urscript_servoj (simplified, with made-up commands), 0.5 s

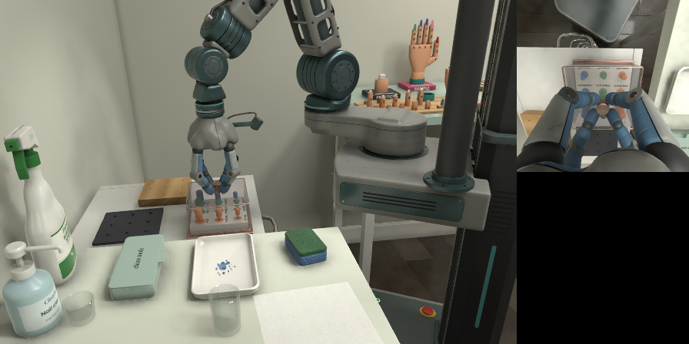R joints 6 -59 13 127 0 40 -21, 409 229 100, 0 0 -100, 27 96 0, 22, tips 0 -20 156, 20 0 158, 0 21 157, -22 0 157. Torso joints 498. Base. Camera -20 951 485, 38 -84 -40, -92 -39 -4
servoj([0.1049, -1.0327, 0.2270, 2.2100, -0.0017, 0.7046, -0.3690])
rq_move(220)
set_thumb([0.000, -0.020, 0.156])
set_index([0.020, 0.000, 0.158])
set_middle([0.000, 0.021, 0.157])
set_ring([-0.022, 0.000, 0.157])
set_torso([0.498])
set_base([0.000, 0.000, 0.0000])

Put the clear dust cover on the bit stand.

servoj([0.0929, -1.0374, 0.0755, 2.1689, -0.0001, 0.8986, -0.3539])
rq_move(144)
set_thumb([0.000, -0.045, 0.157])
set_index([0.046, 0.000, 0.157])
set_middle([0.000, 0.045, 0.157])
set_ring([-0.045, 0.000, 0.157])
set_base([0.000, 0.000, 0.0001])
